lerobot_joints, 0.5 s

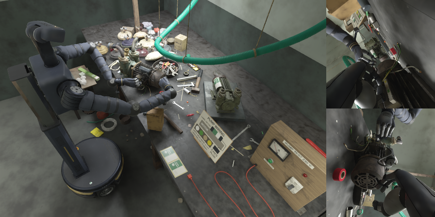R joints 57 19 -47 36 128 -61 -154, 737 -103 893, 74 50 -46, -43 87 24, 26, tips 15 26 125, 24 67 125, 6 67 126, -10 41 66, -21 39 59. L joints 72 29 -123 101 -41 -64 42, 596 74 861, 97 23 -12, -23 97 0, 0, tips 16 -38 107, 19 -53 109, 7 -45 62, -10 -44 56, -22 -42 51. Torso joints 691. Base. Camera 34 -1117 1932, 37 57 -73, 83 -55 0
{"right_j1.pos": 57.0, "right_j2.pos": 19.0, "right_j3.pos": -46.6, "right_j4.pos": 36.0, "right_j5.pos": 128.2, "right_j6.pos": -60.9, "right_j7.pos": -154.5, "right_grip.pos": 27, "right_thumb_x.pos": 15.2, "right_thumb_y.pos": 26.3, "right_thumb_z.pos": 124.7, "right_index_x.pos": 24.1, "right_index_y.pos": 67.4, "right_index_z.pos": 125.3, "right_middle_x.pos": 6.4, "right_middle_y.pos": 67.3, "right_middle_z.pos": 125.6, "right_ring_x.pos": -10.3, "right_ring_y.pos": 40.7, "right_ring_z.pos": 65.9, "right_little_x.pos": -21.3, "right_little_y.pos": 38.6, "right_little_z.pos": 59.4, "left_j1.pos": 72.1, "left_j2.pos": 29.5, "left_j3.pos": -123.5, "left_j4.pos": 100.6, "left_j5.pos": -41.3, "left_j6.pos": -64.2, "left_j7.pos": 41.9, "left_grip.pos": 0, "left_thumb_x.pos": 16.3, "left_thumb_y.pos": -38.4, "left_thumb_z.pos": 106.6, "left_index_x.pos": 18.9, "left_index_y.pos": -52.5, "left_index_z.pos": 108.8, "left_middle_x.pos": 6.8, "left_middle_y.pos": -44.7, "left_middle_z.pos": 62.4, "left_ring_x.pos": -10.1, "left_ring_y.pos": -43.5, "left_ring_z.pos": 55.9, "left_little_x.pos": -21.8, "left_little_y.pos": -41.7, "left_little_z.pos": 50.6, "t1.pos": 691.4, "forward.pos": 0.0, "left.pos": 0.0, "turn_left.pos": 0.0}

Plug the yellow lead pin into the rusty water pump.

{"right_j1.pos": 57.1, "right_j2.pos": 18.8, "right_j3.pos": -46.6, "right_j4.pos": 35.6, "right_j5.pos": 128.2, "right_j6.pos": -61.0, "right_j7.pos": -154.6, "right_grip.pos": 27, "right_thumb_x.pos": 15.4, "right_thumb_y.pos": 26.6, "right_thumb_z.pos": 124.7, "right_index_x.pos": 24.0, "right_index_y.pos": 66.8, "right_index_z.pos": 125.2, "right_middle_x.pos": 6.4, "right_middle_y.pos": 66.9, "right_middle_z.pos": 125.6, "right_ring_x.pos": -10.3, "right_ring_y.pos": 40.7, "right_ring_z.pos": 66.0, "right_little_x.pos": -21.0, "right_little_y.pos": 38.6, "right_little_z.pos": 59.4, "left_j1.pos": 71.5, "left_j2.pos": 29.3, "left_j3.pos": -123.6, "left_j4.pos": 99.9, "left_j5.pos": -41.8, "left_j6.pos": -64.2, "left_j7.pos": 42.3, "left_grip.pos": 0, "left_thumb_x.pos": 19.6, "left_thumb_y.pos": -54.1, "left_thumb_z.pos": 97.1, "left_index_x.pos": 22.3, "left_index_y.pos": -37.5, "left_index_z.pos": 98.2, "left_middle_x.pos": 6.8, "left_middle_y.pos": -44.7, "left_middle_z.pos": 62.4, "left_ring_x.pos": -10.3, "left_ring_y.pos": -43.3, "left_ring_z.pos": 56.0, "left_little_x.pos": -21.9, "left_little_y.pos": -41.7, "left_little_z.pos": 51.1, "t1.pos": 691.3, "forward.pos": 0.0, "left.pos": 0.0, "turn_left.pos": 0.0}
